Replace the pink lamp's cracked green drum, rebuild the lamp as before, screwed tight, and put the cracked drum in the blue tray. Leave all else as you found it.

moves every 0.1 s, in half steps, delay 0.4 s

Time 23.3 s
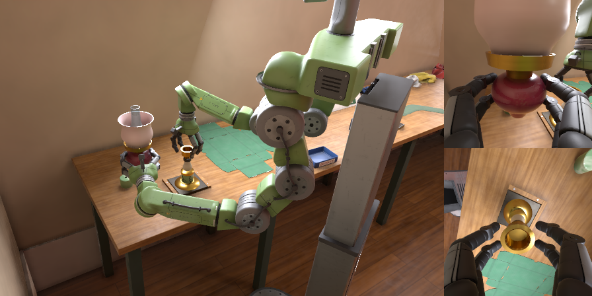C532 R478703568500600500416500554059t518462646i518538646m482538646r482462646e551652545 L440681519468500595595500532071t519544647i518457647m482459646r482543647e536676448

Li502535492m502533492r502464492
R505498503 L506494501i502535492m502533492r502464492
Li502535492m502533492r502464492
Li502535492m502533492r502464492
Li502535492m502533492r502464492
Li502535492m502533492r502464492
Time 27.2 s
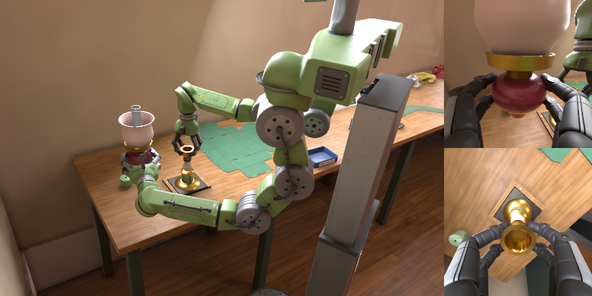C532 R478703568501600500598499480028t519479645i518522646m482522645r482478645e552641544 L440681520468500595595500532071t519545647i518457647m482459646r482543647e536677448

R502496501500382500500e496498503 Li504535492m504533492r504464492
R502496501500388500500 Li504535492m504533492r504464492
R503496499500430500500 Li504535492m504533493r504464492
R503496499500476500500 Li504535492m504533492r504464492
Rt499517493i501473489m501475490r501526489 Li504535492m504533492r504464492
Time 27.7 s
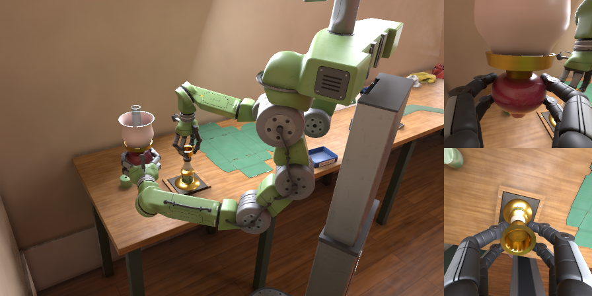C532 R478703568500600500560500580028t519479645i518522646m482522645r482478645e552640544 L440681520468500595595500532071t519544647i518457647m482459646r482543647e536676448

Rt499519492i501471487m501473488r501528487 Li504535492m504533492r504464492
Rt499512496i501481493m501482494r501519493 Li504535492m504533493r504464492
Rt500504498i500493498m500494498r500507498 Li504535492m504533493r504464492
Rt500499500i500501500m500501500r500499500 Li504535492m504533492r504464492
R502496501499502502500t500499500r500499500 Li504535492m504533492r504464492
R502496501499504502500t500499500i500501500m500501500r500499500 Li504535492m504533492r504464492
R504498500500514500500t500498500i500501500m500501500r500499500 Li504535492m504533492r504464492
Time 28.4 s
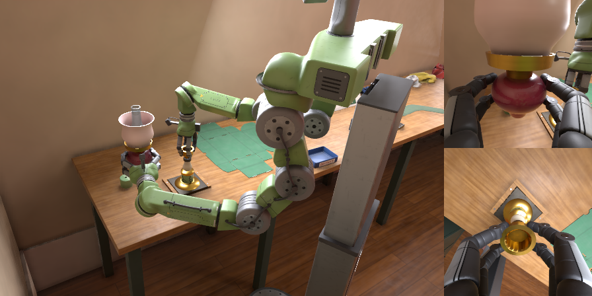C532 R478703568500600500522500597029t519478646i518523646m482523646r482477646e552640544 L440681520468500595595500532071t519544647i518457647m482459647r482543647e536677448

R504498500500530500500t500497500i500503500m500502500r500497500 Li504535492m504533492r504464492
R503498499500564500500m500502500 Li504535492m504533492r504464492
R503500499500600500500 Li504535492m504533492r504464492
R503500499500616500500 Li504535492m504533492r504464492
R505498498500618500500t500499500i500501500m500501500 Lt498479497i504535492m504533492r504464492
R504498500500618500500m500501500 Li504535492m504533492r504464492
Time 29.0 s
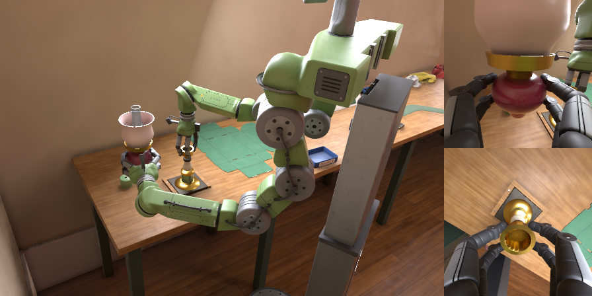C532 R478703568500600500534500594036t519474646i518526646m482526646r482474646e552640544 L440681520468500595595500532071t519544647i518457647m482459647r482543647e536677448

R504498500500618500500t500499500i500501500m500502500r500499500 Li504535492m504533492r504464492
R503498499500618500500t499499501 Li504535492m504533492r504464492
R503498499500618500500t499499501i500501501 Li504535492m504533492r504464492
R503498499500618500500r500499501 Li504535492m504533492r504464492
R503498499500618500500 Li504535492m504533492r504464492
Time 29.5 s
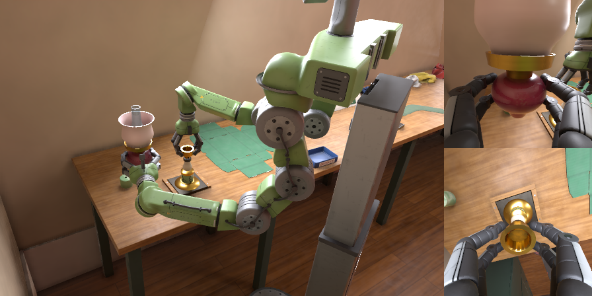C532 R478703568500600500598500518040t519472646i518528646m482528646r482472646e552646544 L440681520468500595595500532071t519545647i518457647m482459647r482543647e536677448

R503498499500618500500 Li504535492m504533492r504464492
R504498500500618500500e496508503 Li504535492m504533492r504464492
R504498500500618500500 Li504535492m505533492r504464492
R503498499500618500500 Li505535492m505533492r505464492
R502498501500618500500 Li505535492m505533492r505464492
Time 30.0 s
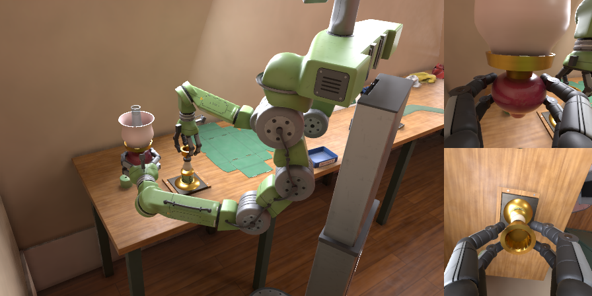C532 R478703568500600500559500419042t518471647i518529647m482529646r482471647e551651545 L440681520468500595595500532071t519545647i518457647m482459647r482543647e536677448

R503500499500618500500 Li505535492m505533492r505464492
R504498500500618500500 Li505535492m505533492r505464492
R504498500500618500500 Li505535492m505533492r505464492
R502498501502620501500 Li505535492m505533492r505464492
R503498499500618500500 Li505535492m505533492r505464492
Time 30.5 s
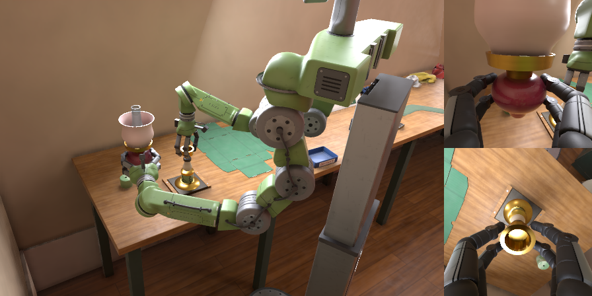C532 R478703568500600500453500412042t518471647i518529647m482529646r482471647e550655545 L440681520468500595595500532071t519545647i518457647m482459647r482543647e536677448

R504498500499618502500 Li505535492m505533492r505464492
R504498500500612500500 Li505535492m505533493r505464492
R503498499500568500500 Li505535492m505533493r505464492
R503498499500522500500 Li505535492m505533492r505464492
Li505536492m505533492r505464492
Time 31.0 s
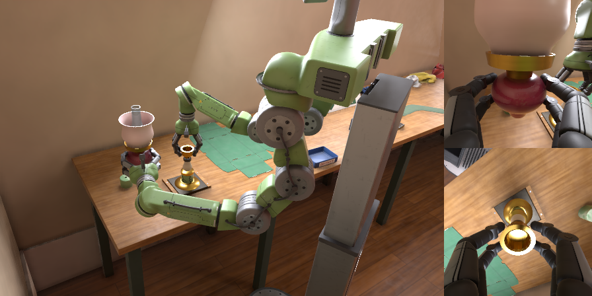C532 R478703568500600500400500504042t518471647i518529647m482529646r482471647e549659545 L440681520468500595595500532071t519545647i518457647m482459647r482543647e536677448

Li505536492m505533492r505464492
Rt500503500i500497500m500498501r500503500 Li505535492m505533492r505464492
Rt500505500i500494500m500496501r500506500 Li505535492m505533492r505464492
Rt500506500 Li505535492m505533492r505464492
Rt500505500i500494500m500495500r500506500 Li505535492m505533492r505464492
R503498499502496501500t500504499i500495499m500495499r500505499 Li505535492m505533492r505464492
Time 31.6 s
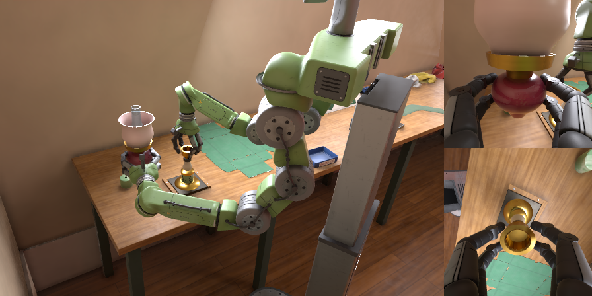C532 R478703568501600500416501554042t518471647i518529647m482529646r482471647e549661545 L440681520468500595595500532071t519545647i518457647m482459647r482543647e536677448

R503498499502486501500t500511496i500484494m500484495r500516494 Li505535492m505533492r505464492
R504498500499470502500t500515494i500478491m500479492r500522491 Li505535492m505533492r505464492
R504496502499434502500t500512496i500481493m500483494r500519493 Li505535492m505533492r505464492
R502496501500400500500t500510496i500483494r500517494e500478500 Li505535492m505533492r505464492e497502501
R503494499500384500500t500511496i500482493r500518493e497482501 Li505536492m505533492r505464492e497494501
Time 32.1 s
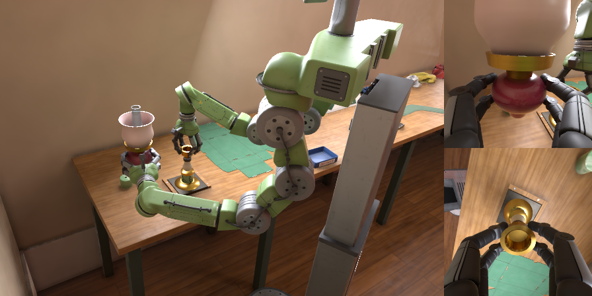C532 R478703568500600500414500552031t518477647i518524647m482524647r482476647e549661545 L440681520468500595595500532071t519545647i518457647m482459647r482543647e536677448

R503496499500382500500t499513495i500479492m500481493r500521492 Li505535492m505533492r505464492
R502496501500382500500t499515495i500476491m500478492r500524491 Li505535492m505533492r505464492
R503494499500380500500t499516494i500475490m500477491r500526490 Li505535492m505533492r505464492
R503494499499380502500m500476491 Li505535492m505533492r505464492
R503494499499382502500m500477491 Li505535492m505533492r505464492
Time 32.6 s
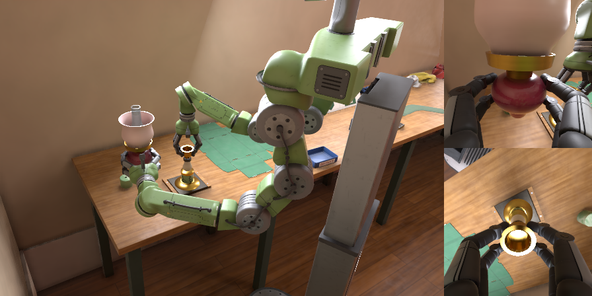C532 R478703568500600500403500475028t519478646i518523646m482523646r482477646e550659545 L440681520468500595595500532071t519545647i518457647m482459647r482543647e536676448

R503494499502382501500 Li505536492m505533492r505464492
R503494499502382501500 Li505536492m505533492r505464492
R503494499500382500500i500476491m500478492r500524491 Li505535492m505533492r505464492
R503494499500382500500 Li505535492m506533492r505464492
R503494499500380500500 Li506535492m506533492r506464492
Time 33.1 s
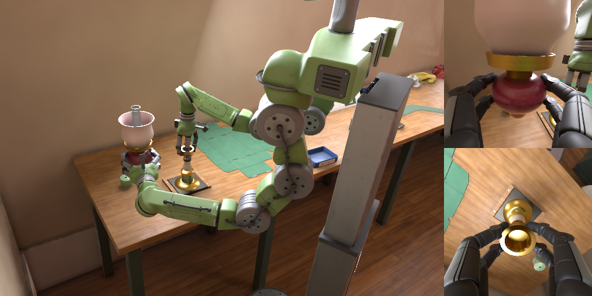C532 R478703568500600500480500402028t519478646i518522646m482522646r482477646e551656545 L440681520468500595595500532071t519545647i518457647m482459647r482543647e536676448

R503494499500380500500 Li506535492m506533492r506464492
R503494499500380500500t499515495i500477491 Li506535492m506533492r506464492
R503494499500382500500 Li506536492m506533492r506464492
R503494499499382502500 Li506536492m506533492r506464492
R503496499499382502500t499514495i501478492m501479492r501522492 Li506535491m506533492r506464491
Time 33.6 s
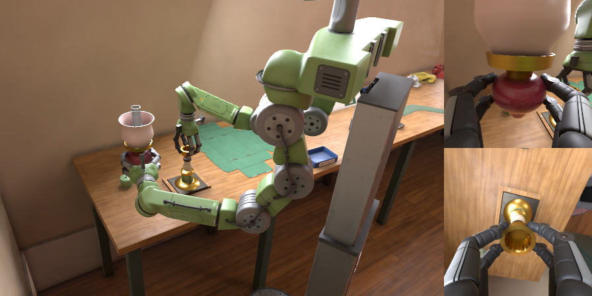C532 R478703568500600500580500440028t519479646i518522646m482522646r482477646e551652545 L440681520468500595595500532071t519545647i518457647m482459647r482543647e536676448

R504494500500382500500 Li506535491m506533492r506464491
R504494500502382501500t499513495i501479492m501480492r501521492 Li506535492m506533492r506464492
R503496499499380502500i501479492m501481493r501521492 Li506535492m506533492r506464492
R504494500500388500500i501479492r501521492 Li506535492m506533492r506464492
R504496500500432500500i501479492m501480493r501521492 Li506535492m506533492r506464492
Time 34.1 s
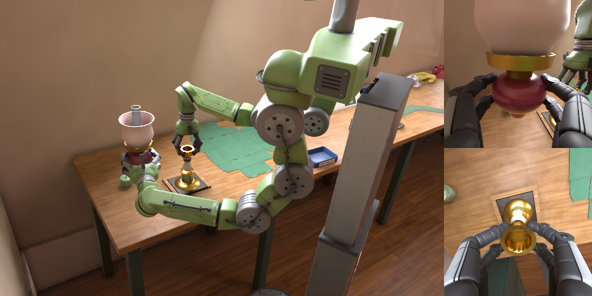C532 R478703568500600500589500546028t519479646i518522646m482523646r482477646e552647545 L440681520468500595595500532071t519545647i518457646m482459647r482543647e536676448

R504496500500476500500i501479492m501480493r501522492 Li506535492m506533492r506464492
Rt500511496i501482493m501483494r501519493 Lt498479497i506535492m506533492r506464492
Rt500509497i501485495m501487496r501515495 Li506535492m506533492r506464492
Rt500507498i501488496m501489497r501512496 Li506535492m506533492r506464492
Rt499503499i500496499m500496499r500505499 Li506535492m506533492r506464492
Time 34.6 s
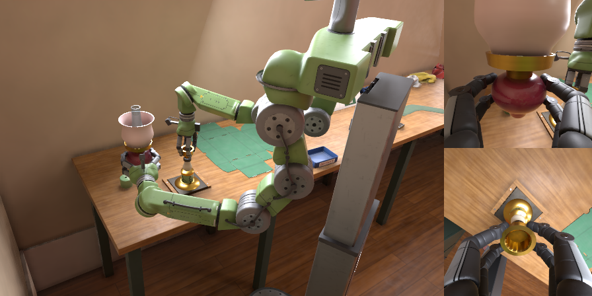C532 R478703568500600500522500597028t519478646i518522646m482523646r482477646e552643544 L440681520468500595595500532071t519545647i518457647m482459647r482543647e536676448

Rt499500500i500501500m500501500r500501500 Li506535492m506533492r506464492
R503496499500502500500t500499500m500501500r500499500 Li506535492m506533492r506464492
R503496499500506500500t500499500i500501500m500502500r500499500 Li506535492m506533492r506464492
R504496500499514502500t500498500i500502500m500502500r500498500 Li506535492m506533492r506464492
R504498500499528502500t500495500i500504500m500504500r500496500 Li506535492m506533492r506464492
R504500500500564500500t500495500i500504500m500504500r500496500e497492501 Li506535492m506533492r506464492e497502501
R503500499500600500500 Li506535492m506533492r506464492
R503498499500616500500m500501500r500499500 Li506535492m506533492r506464492
R504498500500618500500 Li506535492m506533492r506464492
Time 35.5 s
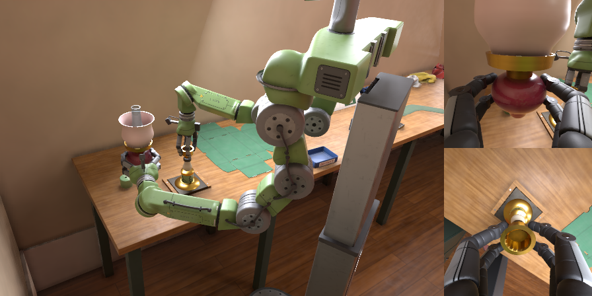C532 R478702568500600500527500596034t519475647i518525647m482526647r482474647e552643544 L440681520468500595595500532071t519545647i518457647m482459647r482543647e536676448

R503498499500618500500 Li506535492m506533492r506464492
R503498499500620500500 Li506535492m506533492r506464492
R503498499500618500500 Li506535492m506533492r506464492
R504498500500618500500 Li506535492m506533492r506464492
R504498500500618500500 Li506535492m506533492r506464492
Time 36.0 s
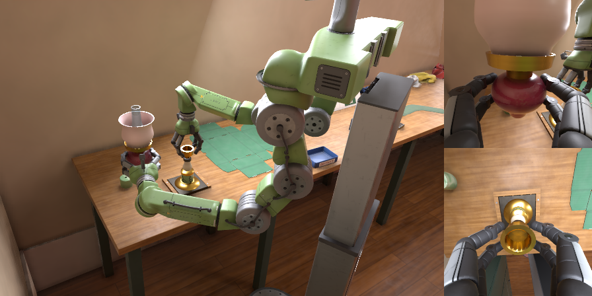C532 R478702568500600500592500540043t519470647i518529647m482530647r482470647e552645544 L440681520468500595595500532071t519545647i518457647m482459647r482543647e536676448

R504498500500618500500 Li506535492m506533492r506464492
R503498499500618500500 Li506535492m506533492r506464492
R503498499500620500500 Li506535492m506533492r506464492
R503498499500618500500 Li506535492m506533492r506464492
R503500499500618500500 Li506535492m506533492r506464492
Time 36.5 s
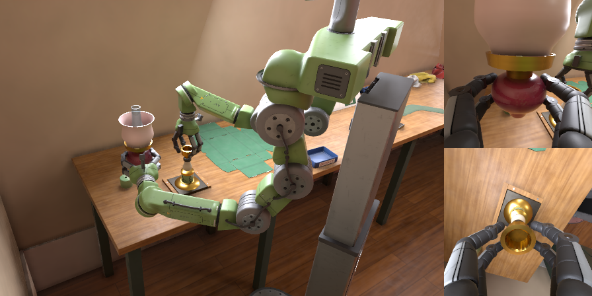C532 R478702568500600500575500434043t519470647i518529647m482530647r482470647e551650545 L440681520468500595595500532071t519545647i518457647m482459647r482543647e536676448

R503498499500618500500 Li506535492m506533492r506464492
R504498500500618500500 Li506535492m506533492r506464492
R504498500499618502500 Li506535492m507533492r506464492
R504498500499618502500 Li507535492m507533492r507464492
R503498499500618500500 Li507535492m507533492r507464492
